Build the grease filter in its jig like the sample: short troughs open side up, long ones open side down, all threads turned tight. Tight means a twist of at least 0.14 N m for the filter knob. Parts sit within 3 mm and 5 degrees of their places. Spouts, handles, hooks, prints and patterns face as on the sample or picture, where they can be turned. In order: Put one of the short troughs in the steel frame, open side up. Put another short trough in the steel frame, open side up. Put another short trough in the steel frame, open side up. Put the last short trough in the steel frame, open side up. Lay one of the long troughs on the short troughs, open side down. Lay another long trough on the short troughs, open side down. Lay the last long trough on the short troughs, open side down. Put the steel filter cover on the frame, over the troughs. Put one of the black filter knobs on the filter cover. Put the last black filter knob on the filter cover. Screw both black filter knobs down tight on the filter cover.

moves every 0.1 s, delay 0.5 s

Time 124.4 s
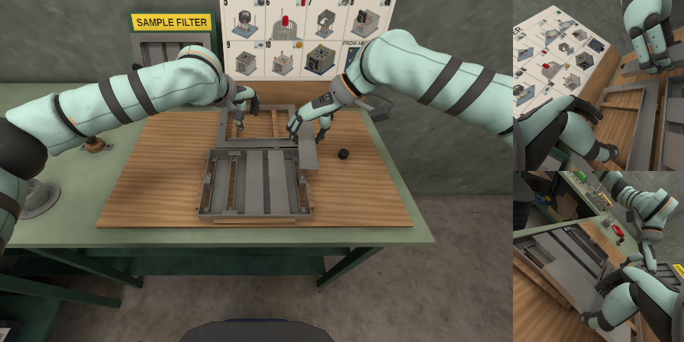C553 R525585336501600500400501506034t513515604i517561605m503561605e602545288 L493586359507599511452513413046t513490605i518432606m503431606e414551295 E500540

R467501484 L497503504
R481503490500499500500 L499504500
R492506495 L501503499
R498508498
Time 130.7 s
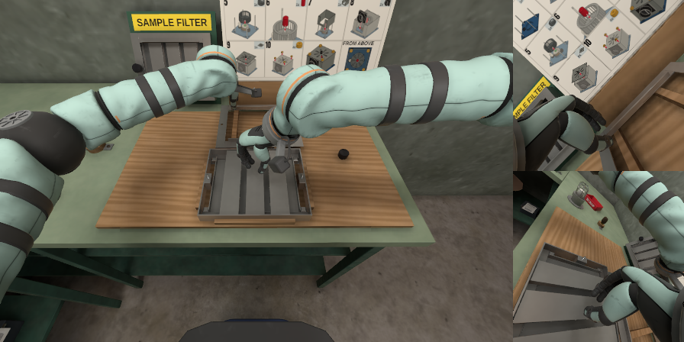C553 R501586319506600495424507564018t513524605i517554605m503555605e588529294 L483588379500598521502521402018t513476605i518446605m503445606e425552299 E500540

R512499536499517499500 L499504509
R506500527500508500500 L499502505
R502505515500503500500 L499499502
R500509505
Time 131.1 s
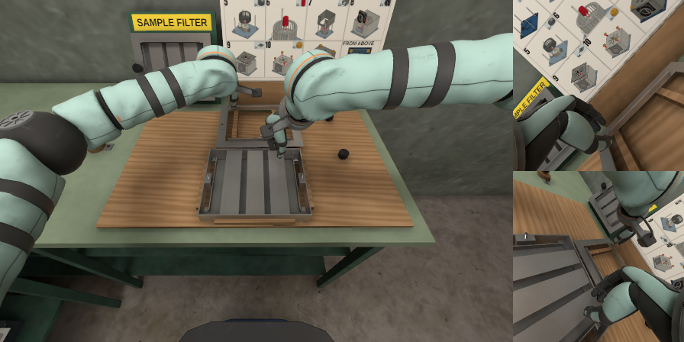C553 R513586333505599485470516594018t513524605i517554605m503555605e587524293 L484588380500598521502521402018t513476605i518446605m503445606e426552299 E500540

R499509501 L500498498
R500506500
R500503499
hold
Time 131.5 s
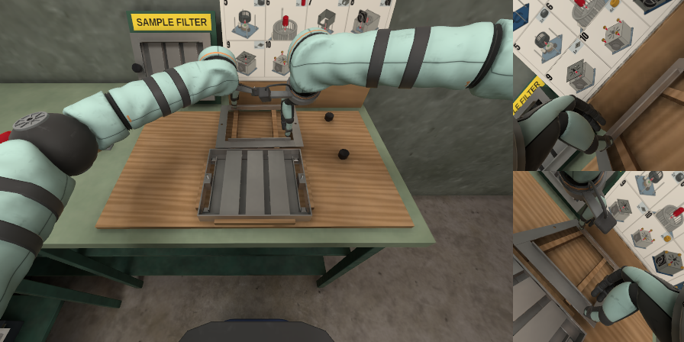C553 R519586349501598481497519598018t513524605i517554605m503555605e582525295 L483590384500598520502520402018t513476605i518446605m503445606e429553299 E500540

hold
hold
R500499498t500506500i500495500m500496500 L500500499t500493499i500505500m500506499
R500501498 L500502499
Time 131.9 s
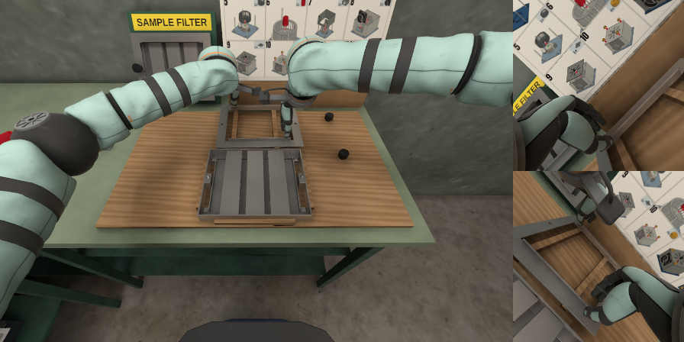C553 R519590351501598481498519598018t513524605i517554605m503555605e581528296 L483590384500598521502521402018t513476605i518446605m503445606e429553299 E500540

R500506499i500495500m500496500 L500505498t500494500i500505500m500506500
R500509499t500505500i500494500m500495500 L500508498t500496500i500505500m500505500
R500509498t500505500i500495500 L500509498t500497500i500505500m500505500
R500507498t500505500i500494500m500495500 L500507499t500496500i500505500m500506500
R500503499t500501500i500495500m500495500 L500504499t500496500i500506500
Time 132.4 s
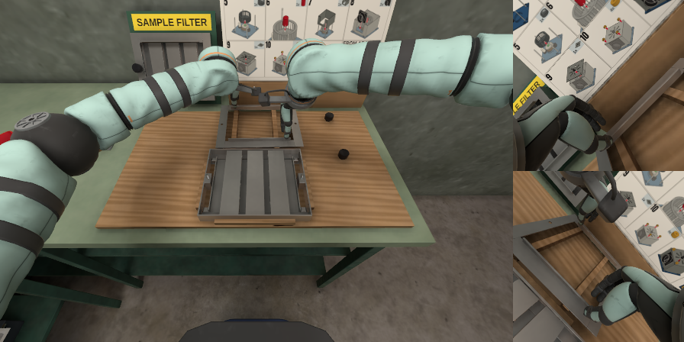C553 R519591351501598481497519598016t513525605i517553605m503554605e581528296 L483591384500598521502521402016t513475605i518446605m503446606e429553299 E500540

R500501499i500499499m500495500 Lt500497499i500502499m500501499
Rt500505498i500495498m500500499 Lt501490496i499506497m501503498
Rt501514495i500492497m501499498 Lt502483493i499509495m501505497
Rt502521492i499489496m501497498 L500500499t502482492i499511495m501506497
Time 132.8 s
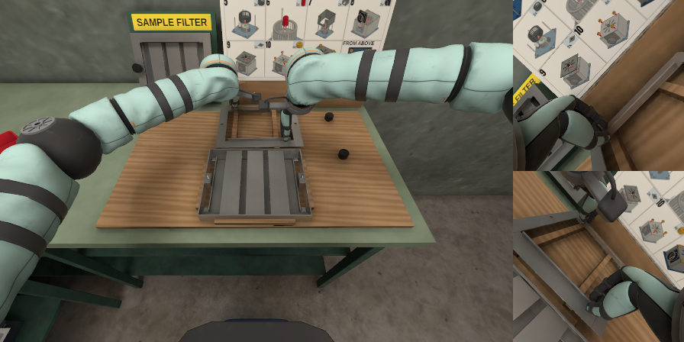C553 R519595351501598481498519598004t513531605i517547606m503549605e581530296 L483595384500598521502521402003t513469604i518453606m503454605e430555299 E500540

R500499499t502523491i499488495m501495498 Lt502482492m500507496
R500498499 L500498499
R500496499 L500495499t502483493m500507497
R499490499t501521491i495487494 L500489499
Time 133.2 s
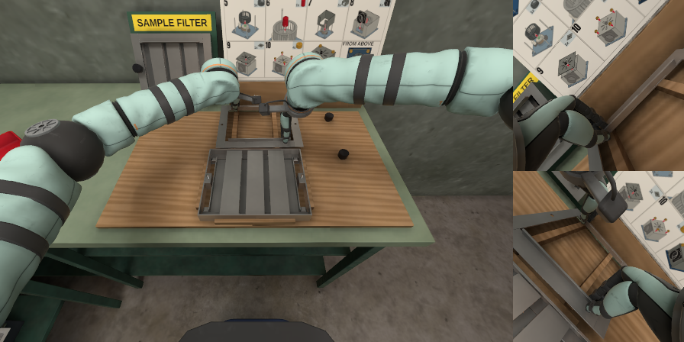C553 R519596351501598481497519598000t513531605i517543606m503544605e581531297 L484596385499598521502521402000t513467605i518456605m503455605e430556300 E500540

R499483498 L500483498
R500479498 L500479497e502488501
R500479497 L500478497
R500483495 L499482495
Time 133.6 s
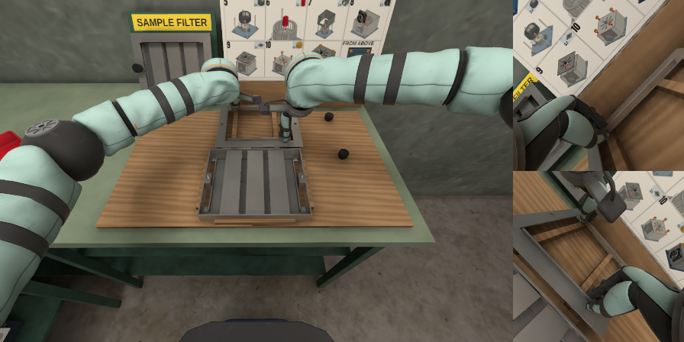C553 R519596351501598481498519598000t514533605i523542606m504543604e581531297 L483596384499598521502521402000t513466604i519456605m503456605e430556299 E500540

R500489492 L499488491
R499494482 L499493481
R498497470 L498496470
R498497460500501500500 L498497460
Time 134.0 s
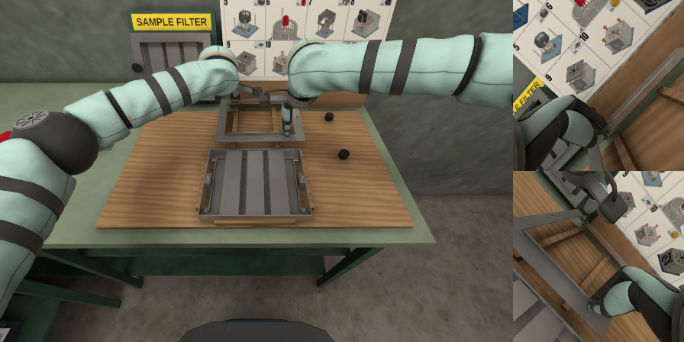C553 R519589351501598481497519598000t512533605i514543605m504544604e581528296 L484589384499598521502521402000t513466604i519456605m504456605e430552299 E500540

R497497453 L498498453
R497498451 L498498451e478498493
R497498452 L498498452e481496493
R497499452 L498499452499501500500e483497493
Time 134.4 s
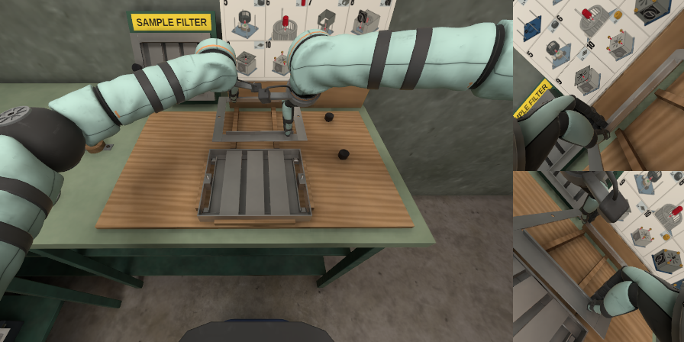C553 R518586345500598481497519598000t512533605i514543605m504544604e583524294 L483586378499598521502521402000t513466604i519456605m504456605e426550299 E500540

R497498452499501500500 L498499453e486496494
R498498457 L499498457
R498499464 L499498464
R499501477 L499501476
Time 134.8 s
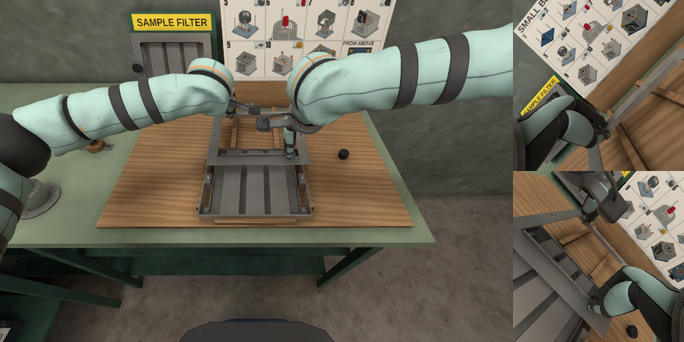C553 R517586325500598482498518598000t512533605i514543605m504544604e588519291 L482585359500598522502522402000t513466604i519456605m504456605e415550296 E500540

R499503488 L500503487
R499504495 L501504495
R500503498 L501503498
R500501499 L500501498
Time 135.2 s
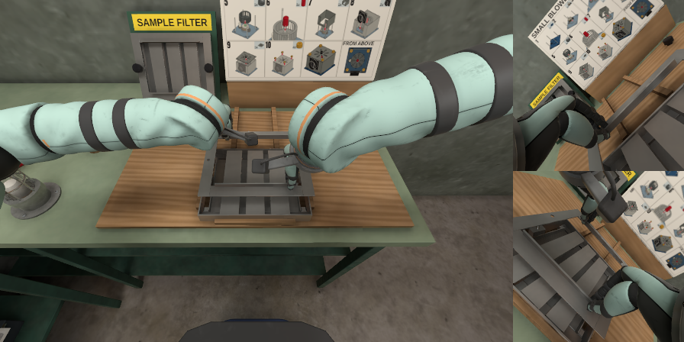C553 R517586306500598482499518598000t512533605i514543605m504544604e588513288 L482585340500598522501522402000t513466604i519456605m504456605e408548293 E500540

Rm500495497
hold
hold
hold
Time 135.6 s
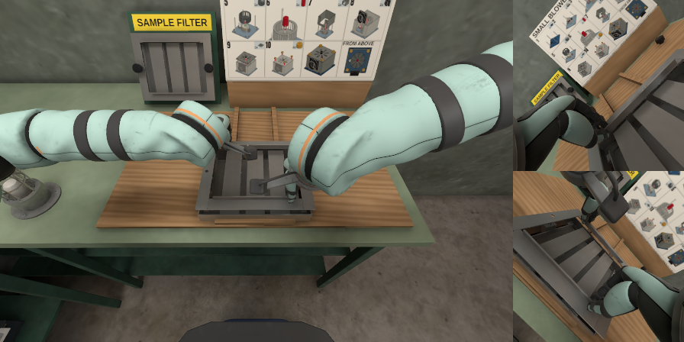C553 R516588301500598481499519598000t512533605i514543605m504544604e586512289 L482588335499598521501521402000t513466604i519456605m504456605e407548292 E500540

R500499499 L501499499
hold
R499500498499501500500 L500500498499501500500
R498500498 L499501498
